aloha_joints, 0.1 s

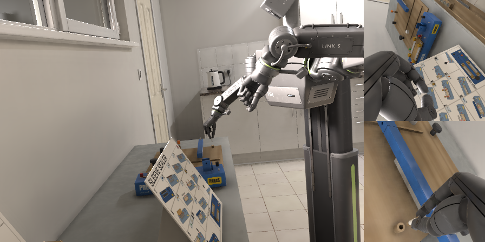R joints 94 134 -128 84 138 -38 -83, 104 -632 75, 0 0 -100, 100 0 0, 0, tips 13 32 105, 13 47 106, 5 37 56, -8 34 50, -18 34 45. L joints 123 76 -111 112 122 -64 -93, 470 268 368, 57 -2 -82, 34 92 21, 0, tips 15 -31 91, 16 -48 92, 6 -37 62, -8 -34 56, -18 -33 50. Torso joints 792. Base. Camera 1009 1031 535, -40 -90 -18, -90 42 -13
[2.148, 1.325, -1.944, 1.960, 2.127, -1.117, -1.615, 0.00, 0.015, -0.031, 0.091, 0.016, -0.048, 0.092, 0.006, -0.037, 0.062, -0.008, -0.034, 0.056, -0.018, -0.033, 0.050, 1.641, 2.347, -2.237, 1.475, 2.401, -0.669, -1.448, 0.00, 0.013, 0.032, 0.105, 0.013, 0.047, 0.106, 0.005, 0.037, 0.056, -0.008, 0.034, 0.050, -0.018, 0.034, 0.045, 0.792, 0.000, 0.000, 0.000]

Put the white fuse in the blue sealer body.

[2.150, 1.324, -1.946, 1.959, 2.129, -1.117, -1.615, 0.00, 0.015, -0.031, 0.091, 0.016, -0.048, 0.092, 0.006, -0.037, 0.063, -0.009, -0.034, 0.056, -0.018, -0.033, 0.050, 1.478, 2.378, -2.074, 1.615, 2.396, -0.692, -1.373, 0.00, 0.014, 0.041, 0.103, 0.015, 0.039, 0.104, 0.005, 0.037, 0.056, -0.008, 0.035, 0.050, -0.018, 0.034, 0.045, 0.792, 0.000, 0.000, 0.000]
